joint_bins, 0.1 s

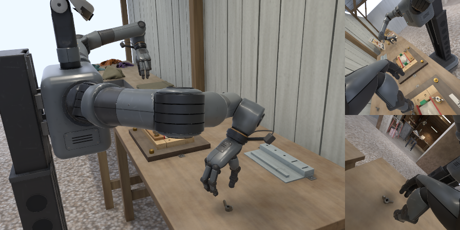R joints 67 85 -75 118 116 -103 -138, 399 -322 61, 0 1 -100, -100 -8 0, 45, tips 16 16 123, 26 77 125, 6 78 124, -13 40 66. L joints 62 108 -59 77 144 -103 -95, 416 538 242, 1 0 -100, 0 100 0, 71, tips 16 -3 123, 27 -90 125, 6 -90 125, -13 -40 66. Torso joints 617. Base. Camera 23 -981 542, 32 89 -32, 93 -36 -6

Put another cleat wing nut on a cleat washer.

126 129 128 126 125 127 122 120 128 128 128 128 128 128 128 128 128 128 128 128 128 128 128 128 128 128 128 189 128 128 128 128 128 128 128 128 128 128 128 128 128 128 128 128
